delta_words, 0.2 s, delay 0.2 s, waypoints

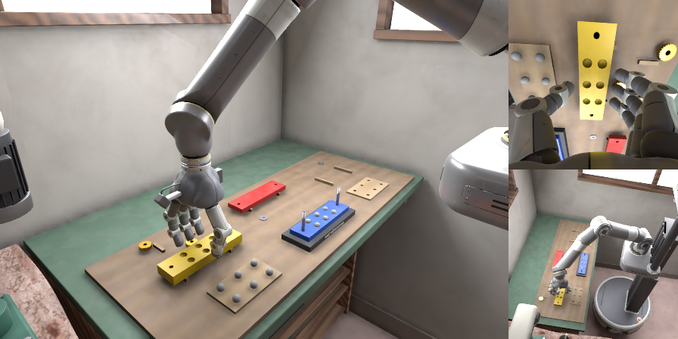R -115 449 637, 1 100 0, -75 0 66, 68, tips 0 -46 176, 30 45 178, 0 45 178, -30 45 178. Base. Camera 516, 0 40 92, 100 0 0

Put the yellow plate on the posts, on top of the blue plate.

R left 1 down 20 cw 1 open 1t500499499i500500500m500499500r500500500 B500500500
